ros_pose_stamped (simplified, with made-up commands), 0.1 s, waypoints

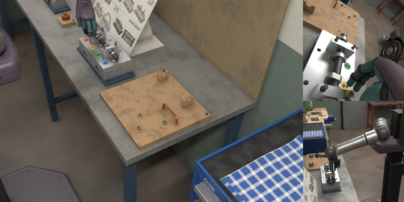R 503 178 116, 0 0 -100, -30 -95 0, 21, tips 14 29 124, 23 65 125, 5 65 126, -9 40 59, -21 40 53. Base. Camera -12 -1066 971, 41 60 -69, 85 -53 3
pose: {position: {x: 0.5032, y: 0.1779, z: 0.1158}, orientation: {x: 0.988, y: -0.153, z: 0.000, w: 0.000}}
gripper: {position: 0.0206}
thumb: {thumb_x: 0.0135, thumb_y: 0.0294, thumb_z: 0.1240}
index: {index_x: 0.0234, index_y: 0.0652, index_z: 0.1249}
middle: {middle_x: 0.0051, middle_y: 0.0647, middle_z: 0.1256}
ring: {ring_x: -0.0095, ring_y: 0.0404, ring_z: 0.0595}
little: {little_x: -0.0212, little_y: 0.0401, little_z: 0.0529}
base: {forward: 0.0000, left: 0.0000, turn_left: 0.000}

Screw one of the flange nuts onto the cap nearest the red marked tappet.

pose: {position: {x: 0.5028, y: 0.1785, z: 0.1157}, orientation: {x: 0.988, y: -0.153, z: 0.000, w: 0.001}}
gripper: {position: 0.0208}
thumb: {thumb_x: 0.0153, thumb_y: 0.0285, thumb_z: 0.1239}
index: {index_x: 0.0230, index_y: 0.0639, index_z: 0.1250}
middle: {middle_x: 0.0059, middle_y: 0.0652, middle_z: 0.1257}
ring: {ring_x: -0.0102, ring_y: 0.0404, ring_z: 0.0630}
little: {little_x: -0.0209, little_y: 0.0400, little_z: 0.0555}
